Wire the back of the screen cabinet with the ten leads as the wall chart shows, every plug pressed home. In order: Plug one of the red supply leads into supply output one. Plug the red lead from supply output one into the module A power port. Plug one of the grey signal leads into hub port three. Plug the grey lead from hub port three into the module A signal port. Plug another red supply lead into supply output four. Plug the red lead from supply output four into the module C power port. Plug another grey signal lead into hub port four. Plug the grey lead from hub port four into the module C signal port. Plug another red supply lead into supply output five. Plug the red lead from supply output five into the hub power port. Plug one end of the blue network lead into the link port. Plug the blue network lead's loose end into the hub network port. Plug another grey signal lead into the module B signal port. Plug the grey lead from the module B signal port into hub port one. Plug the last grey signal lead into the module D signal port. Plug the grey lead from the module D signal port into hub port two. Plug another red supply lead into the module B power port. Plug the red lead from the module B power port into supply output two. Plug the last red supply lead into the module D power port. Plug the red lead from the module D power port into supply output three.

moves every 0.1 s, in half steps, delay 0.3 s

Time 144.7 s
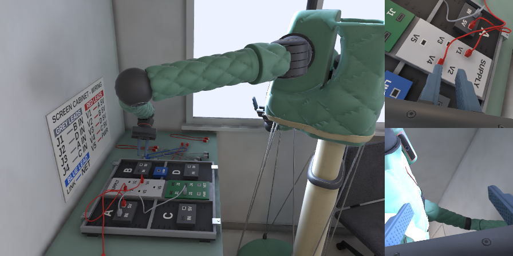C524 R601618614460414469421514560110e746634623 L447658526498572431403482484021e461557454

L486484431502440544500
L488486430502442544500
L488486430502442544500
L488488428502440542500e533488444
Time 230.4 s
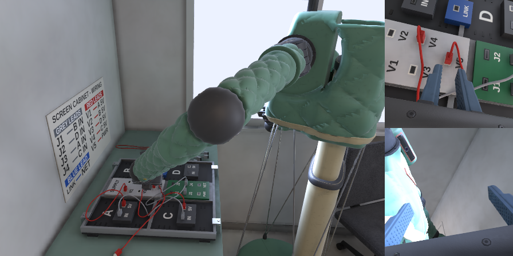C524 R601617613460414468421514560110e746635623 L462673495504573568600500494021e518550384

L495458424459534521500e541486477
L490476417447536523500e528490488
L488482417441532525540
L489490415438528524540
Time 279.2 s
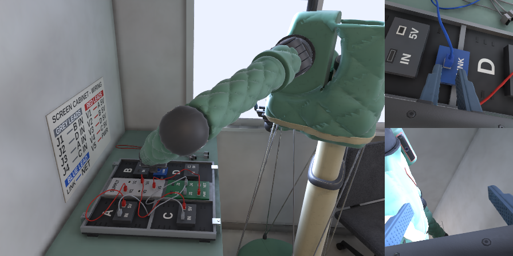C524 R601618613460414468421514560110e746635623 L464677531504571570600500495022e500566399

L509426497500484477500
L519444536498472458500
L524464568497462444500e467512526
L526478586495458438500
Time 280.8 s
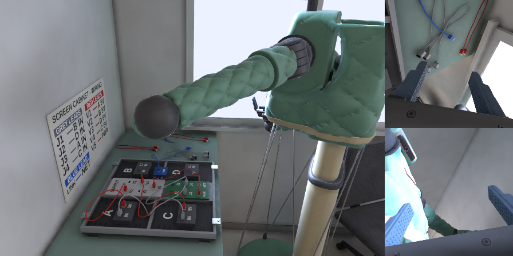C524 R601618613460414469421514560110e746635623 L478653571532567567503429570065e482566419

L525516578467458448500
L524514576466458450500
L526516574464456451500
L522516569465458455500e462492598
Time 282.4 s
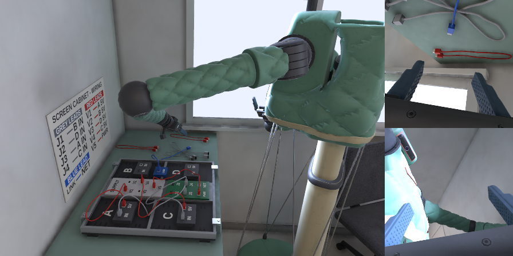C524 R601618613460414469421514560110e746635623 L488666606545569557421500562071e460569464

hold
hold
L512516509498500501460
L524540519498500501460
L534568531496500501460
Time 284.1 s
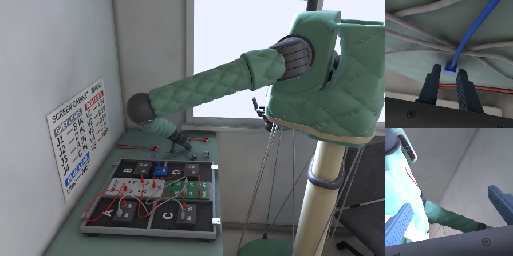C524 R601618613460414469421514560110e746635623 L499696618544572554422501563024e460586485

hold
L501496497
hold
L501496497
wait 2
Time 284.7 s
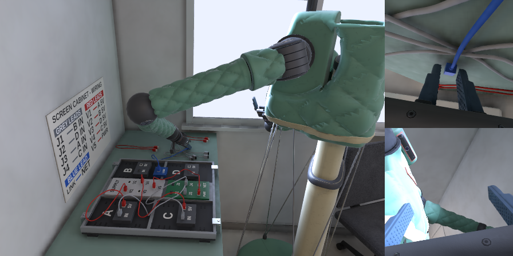C524 R601618614460414469421514560110e746635623 L499696617544572554422501563024e460586485

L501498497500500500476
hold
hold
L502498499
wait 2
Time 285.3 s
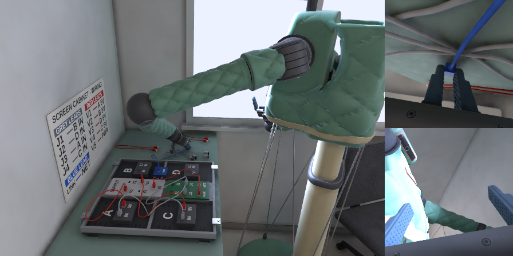C524 R601618614460414469421514560110e746635623 L499696617544572554422501563014e460586485

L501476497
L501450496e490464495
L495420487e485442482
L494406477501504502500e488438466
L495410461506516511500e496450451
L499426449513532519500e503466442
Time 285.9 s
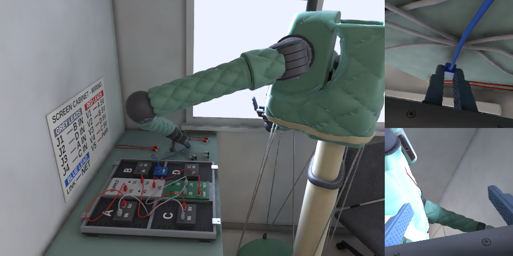C524 R601618614460414469421514560110e746635623 L499692617544572554422501562014e459582484

L506450443518548528500
L509464440522558533500
L511472439526562533500
L511474439526560531500
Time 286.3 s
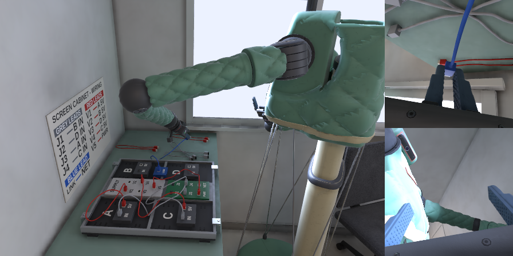C524 R602618614460414469421514560110e746635623 L498675610544573552429492570014e458570474

L511472439528562531500e515496446
L511470441528562531500
L512470438528564531500
L511474439527564529500
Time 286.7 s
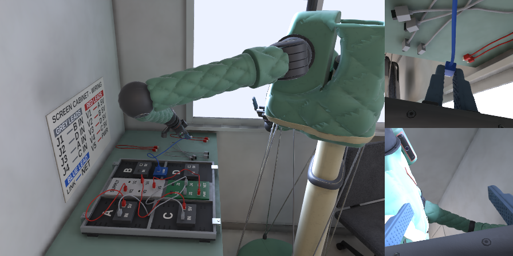C524 R601618613460414469421514560110e746635623 L499670599547575547463469587014e461569461

L510474437529564528500e517490452
L511476439530564526500
L512476437530566526500
L512478437529564524500
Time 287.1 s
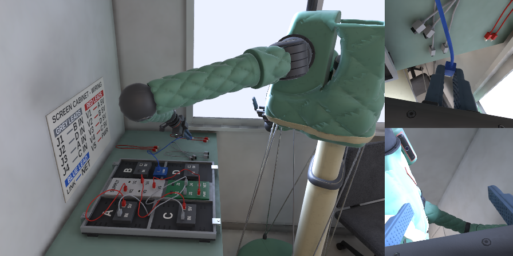C524 R601618613460414468421514560110e746635623 L501664586550577540511449585014e465568450

L512480437529564522500e520488455
L513482434531566521500e522488454
L513484434531566521500e523488456
L512488432530564519500
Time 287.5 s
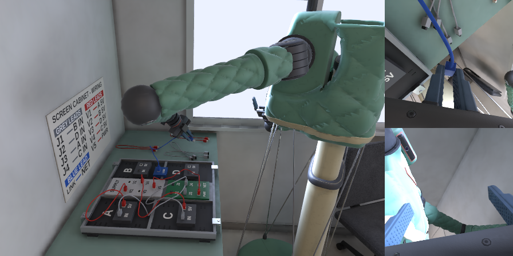C524 R601618613460414468421514560110e746635623 L502660574552579534555439557014e469566439

L512490430531568517500
L512494430531568515500
L514496430530566513500
L514496430529566511500e527492461
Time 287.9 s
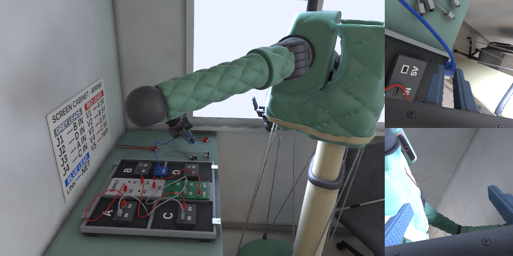C524 R601618613460414468421514560110e746635623 L505656558554580526582443506014e475563428

L513500428530568508500e524488466
L512502430532568506500
L512502430531566504500
L514504425533568503500
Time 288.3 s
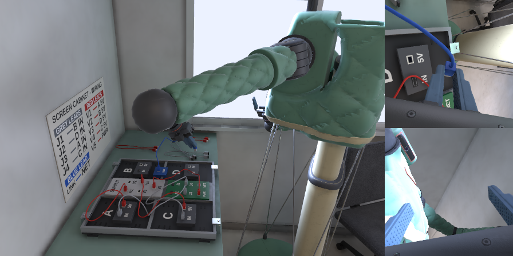C524 R601618613460414468421514560110e746635623 L506656545556581518580454461014e481562418

L515504427534566501500
L513504428534568499500
L512504432532564495500
L512508437530558494500e521492476
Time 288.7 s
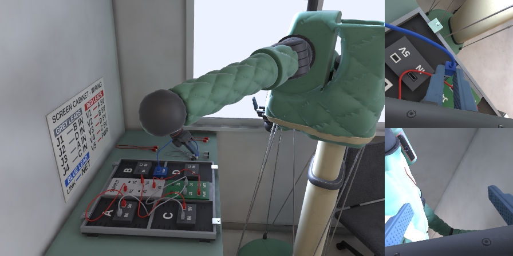C524 R601618613460414468421514560110e746635623 L509657528560580508548473416014e487560411

L509524452522542497500e509496490
L506540475512524498500
L503556490
L501564497
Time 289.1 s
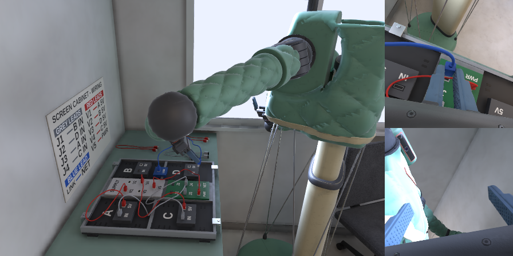C524 R601618613460414468421514560110e745635623 L511659514563577499505494400014e493559404

L503562501
L504554501501500502500
L504532501
hold
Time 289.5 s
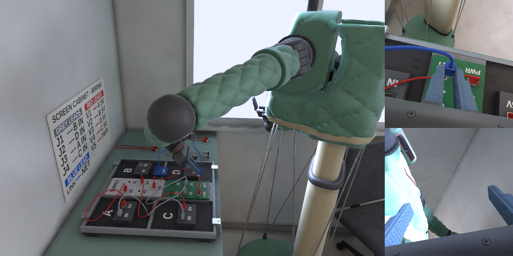C524 R601618613460414469421514560110e745635623 L511669510564577496494500400014e492562406

hold
hold
hold
hold
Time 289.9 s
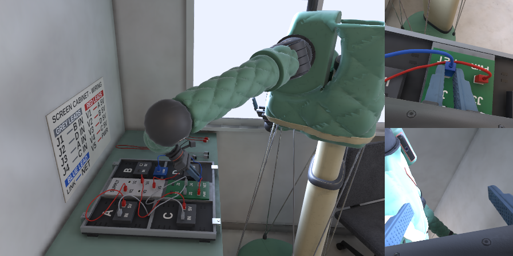C524 R601618613460414468421514560110e746635623 L511677510564577496494500400014e490566409

hold
L501498504
hold
hold
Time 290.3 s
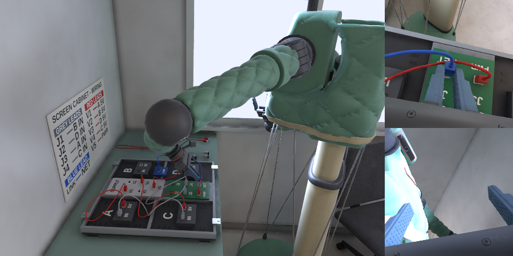C524 R601618613460414468421514560110e745635623 L511677510564577496494500400014e490566409

hold
hold
L506506500500500517500
L509514501501500534500
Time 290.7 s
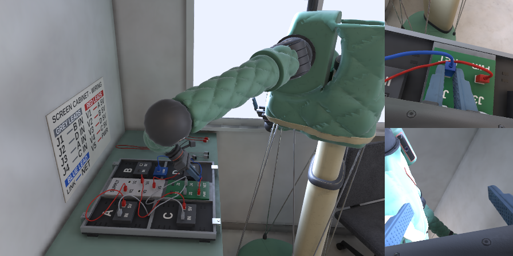C524 R601618613460414468421514560110e745635623 L511677511564577496494500400014e490566409

L509516501501500527500
L504510501
L506504500
L508502499501500496500
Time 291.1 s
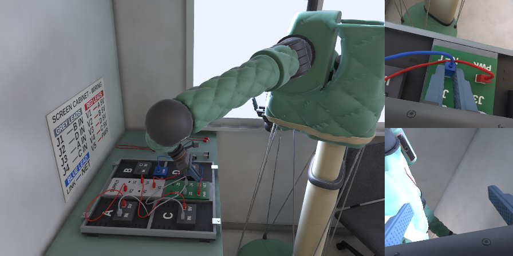C524 R601618613460414468421514560110e745635623 L512679511555583496494499400014e491565407

L508504499500500487500
L504506499498500482500e483504519
L496506501498500482500
L494508502499500484500
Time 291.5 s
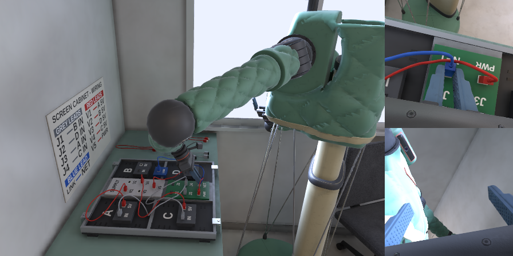C524 R601618613460414469421514560110e745635623 L513680511551586497494500400014e491566407

L492510503
L494512500
L499512498
L505510496
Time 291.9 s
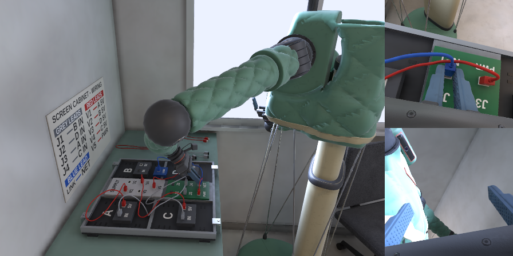C524 R601618613460414469421514560110e745635623 L512681511563577496494500400014e489567411

L506510498
L506512500
L506514500
hold
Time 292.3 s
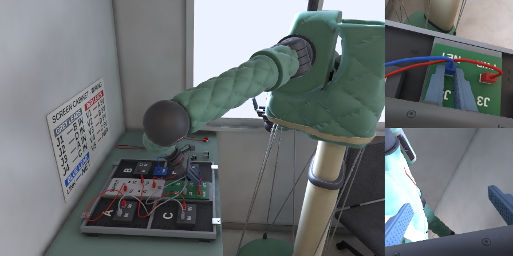C524 R601618613460414469421514560110e745636623 L511682511564577497494500400014e488567411

hold
hold
L506504500
L506500500
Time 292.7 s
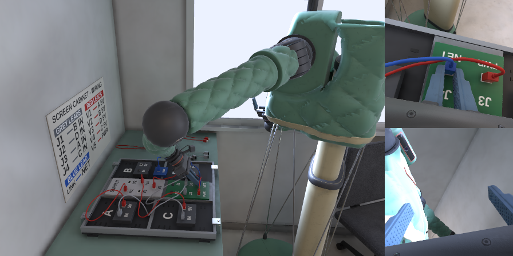C524 R601618613460414468421514560110e745635623 L511683511564577496494500400014e488568412

hold
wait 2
L506500500500500500510
hold
hold
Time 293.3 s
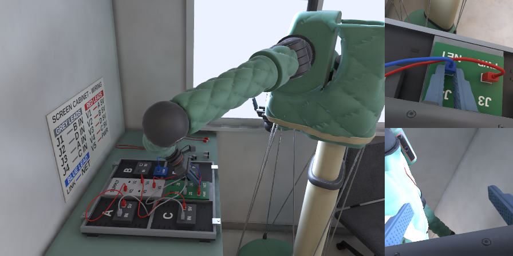C524 R601618613460414468421514560110e745635623 L511683511563577496494500400014e488568411

hold
L502496499
hold
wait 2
L488480502
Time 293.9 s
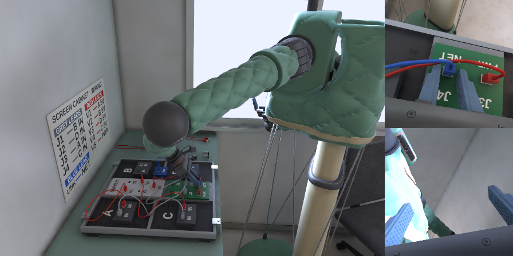C524 R601617613460414468421514560110e746635623 L512684511564577497494500400024e488568411

L475462502
L463448504
L461442503
L457434504
L460430506498500501500
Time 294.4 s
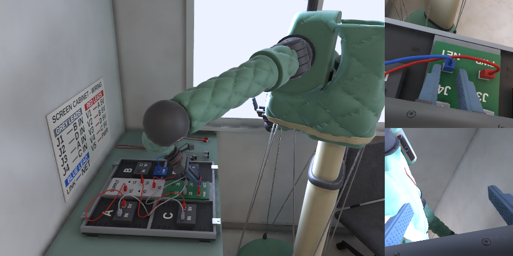C524 R601617613460414468421514560110e745635623 L509680511563577497494500400024e489566410

L463422515492494501500e496474499
L467420528483488500500e482476515
L481438555467476503500
L498466579451464504500
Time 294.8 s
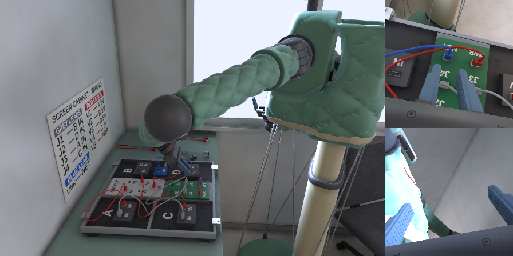C524 R601618613460414468421514560110e746635623 L500668511563577496495500400024e490562408

L505478594443456507500
L506480595443454512500e430508603
L506482591444454515500e434498603
L507484588443454518540
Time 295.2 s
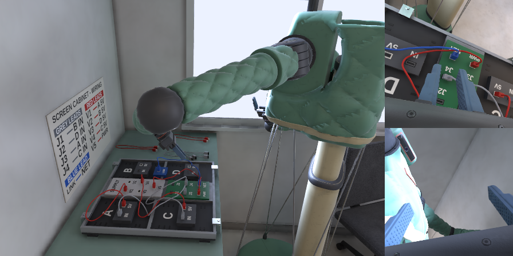C524 R601617613460414469422514560110e746636623 L495656521563577490511479403024e483560416

L506490585445456519540
L506494583446456521540
L506500583448456522529e454498618
L505506581448454522500e459496620
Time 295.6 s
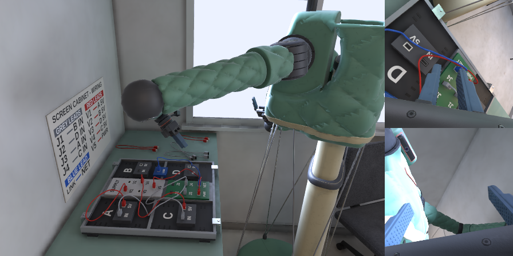C524 R601618613460414469421515560110e746635623 L496653540561577479543446428024e469560437

L505510581447454525500e464494621
L506512578448454527500
L507514574450456528500
L506520572449456530500
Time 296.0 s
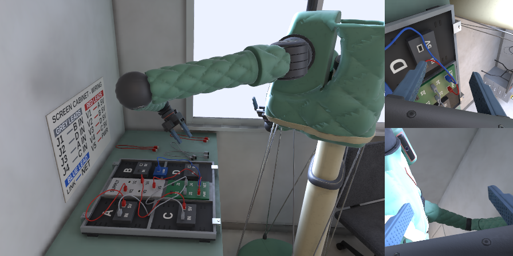C524 R601617613460414469421514560110e746635623 L496653557558575468569434469064e460560460

L505522570452456532500e488500618
L505522568452456532500e493494619
L503522569452454534500
L504522566455456535500
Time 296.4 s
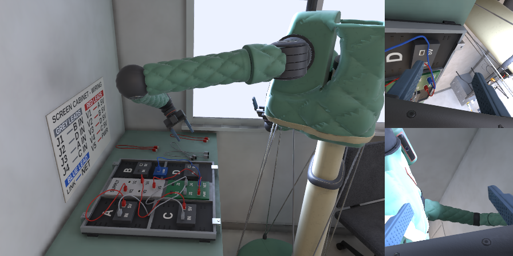C524 R601618614460414469421515560110e746635623 L497657573555573459583447517072e455560484

L504524560459460533500
L504528547464466530500
L503536527479478518500e509514562
L502540512e508524535
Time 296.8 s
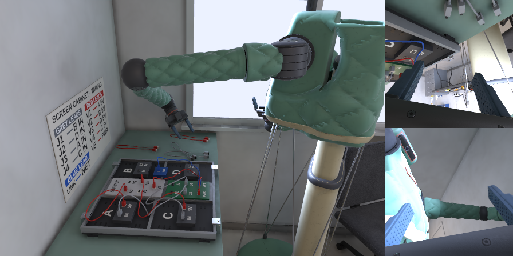C524 R601618614460414469421515560110e746635623 L497662587553570451580479556072e454559506

L500528500e505520515
Le503512509
hold
hold
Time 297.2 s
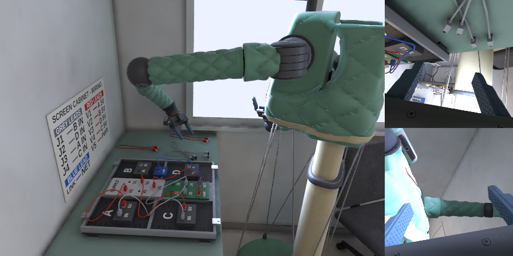C524 R602618614460414469421515560110e746635623 L498669595552568448571501571072e456561519

hold
hold
L501498496
L500498494
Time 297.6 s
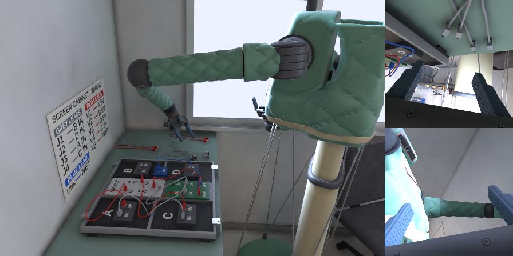C524 R602618614460414469421514560110e746635623 L498671595552568448571500571072e456562520

hold
hold
hold
L509516482498510501460
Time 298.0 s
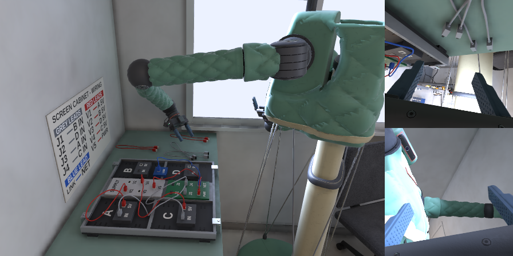C524 R602618614460414469421514560110e746635623 L498671595552568448571500571072e456562519

L517536464497520499460
L526558447497530497460
L529568437495534498465e511538526
L528568441495534498500e512536530
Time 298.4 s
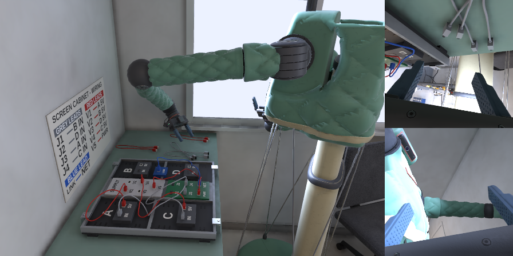C524 R602618614460414469421514560110e746635623 L498672594550568447572501569072e456563520

L524558454497528497500e512532528
L515546469e510532516
L507536483500504500500e509542495
L501530496e509546490
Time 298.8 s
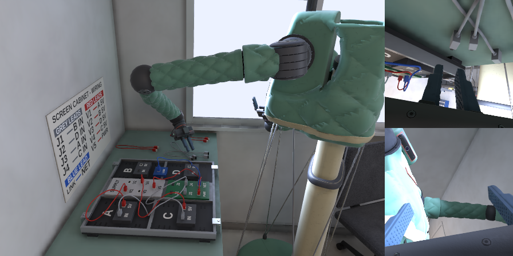C524 R602618614460414469421514560110e746635623 L504685583538565435586501551018e458570524

L497522503e510546492
L492512513
L490502520
L490498525
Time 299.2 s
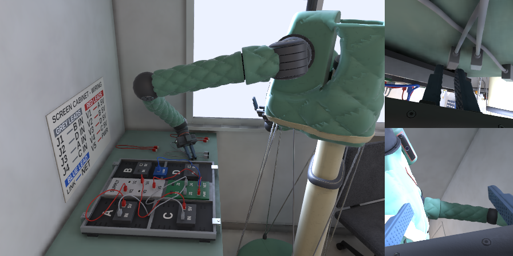C524 R602618614460414469421514560110e746635623 L505693579535564432589500546018e460577524

L488498521
L494498513
hold
hold
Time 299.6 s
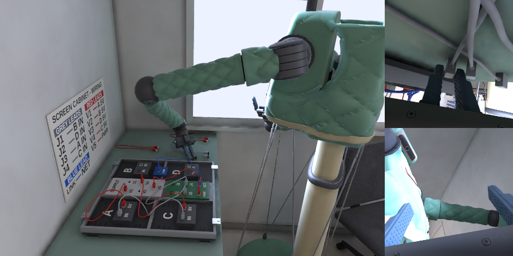C524 R602618614460414469421514560110e746635623 L503695583535564432589500546018e461581525

hold
hold
L499498498500500500482
hold
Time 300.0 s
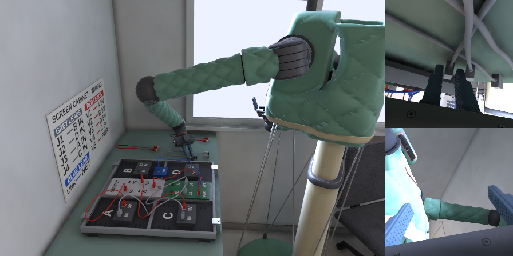C524 R602618614460414469421514560110e746635623 L502695585535564432589500546018e461581526

hold
hold
hold
hold
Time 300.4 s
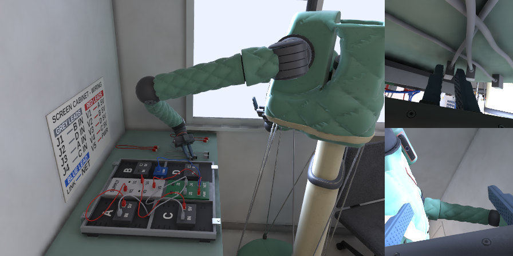C524 R602618614460414469421514560110e746635623 L502695585535564432589500546017e461581527

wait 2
L501476497
L501454497
L501436497e488462491
L505428496e487454494
L507416495503500501500
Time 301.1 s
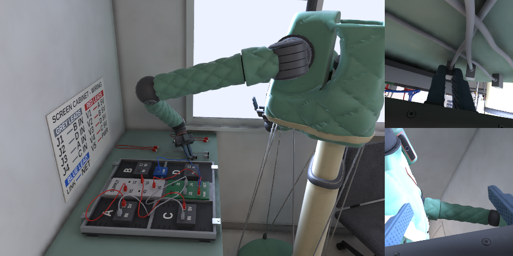C524 R602618614460414469421515560110e746635623 L502694585535564432589500546011e461580526

L511404494507500502500
L514396491508500504500
L514392491508500504500e485430469
L514392491508500504500
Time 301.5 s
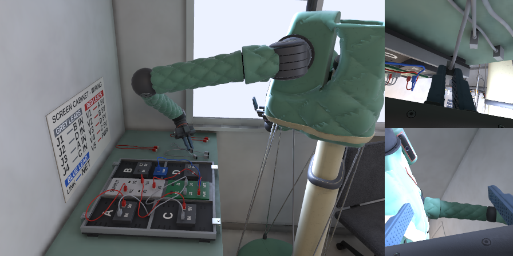C524 R602618614460414469421514560110e746635623 L503680585534565432589500546011e458571523

L514394491510500503500
L514390493510500505500
L513392494508500506500e494432470
L511392494508500504500e498428475
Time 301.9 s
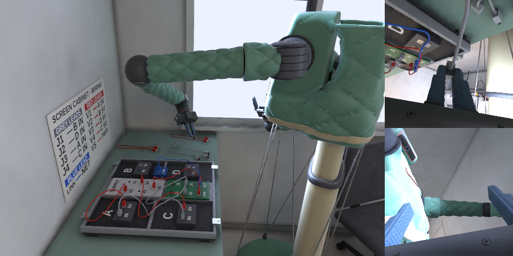C524 R602618614460414469421514560110e746635623 L505659584532570436589500545011e455556515

L509390495508500504500
L509392495508500504500
L507394495510500503500
L503390497510500503500e505436466
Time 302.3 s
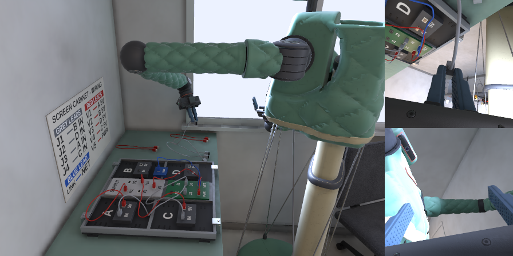C524 R602618614460414469421514560110e746635623 L508637583529576441589501545011e453542507

L501390497508500504500
L502390499508500504500
L502390499508500504500
L502392499510500505500e512440473
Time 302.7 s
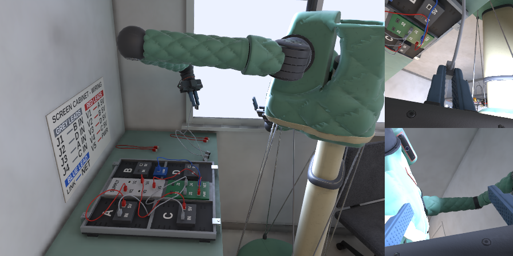C524 R601618614460414469421514560110e746635623 L509615582527580447589500545011e454529500

L500390500510500505500e514438472
L500390500508500504500e514442474
L500390500508500504500e515448476
L500392500508500504500e515450476
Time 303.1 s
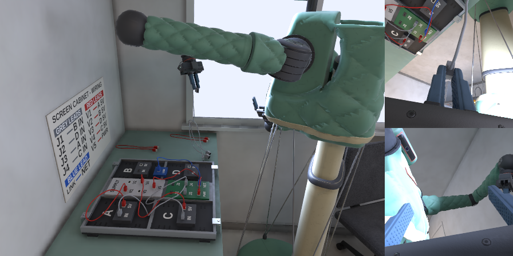C524 R601618614460414469421514560110e746635623 L509593583524584452589500545011e456516493

L500396500508500504500e516452478
L501410497508500504500e517458481
L502426499506500504500
L502458499
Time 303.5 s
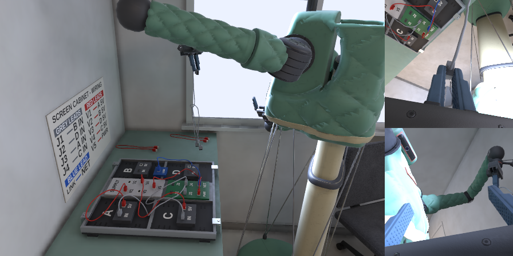C524 R602617614460414469421514560110e746635623 L509571583522588457589500545011e459504488

hold
L501498497
L501498497502500499500
hold
